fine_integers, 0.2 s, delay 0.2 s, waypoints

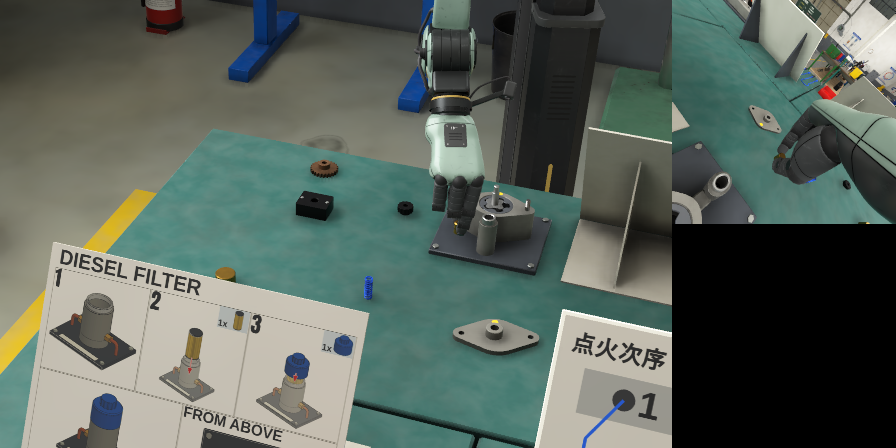R 100 512 114, 1 6 -100, -2 100 6, 1, tips 20 42 148, 22 69 150, 8 54 76, -13 51 68. Base. Camera 312 1957 1099, -1 -82 -57, -100 0 2
9960,51158,11368,-332,31333,872,65,1978,4164,14838,2152,6917,14999,841,5360,7618,-1330,5075,6791,0,0,0

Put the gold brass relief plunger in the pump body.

5112,45656,11777,-1691,31384,664,0,2038,5046,14594,2330,6012,14676,839,5359,7602,-1328,5079,6783,8,-1,-12
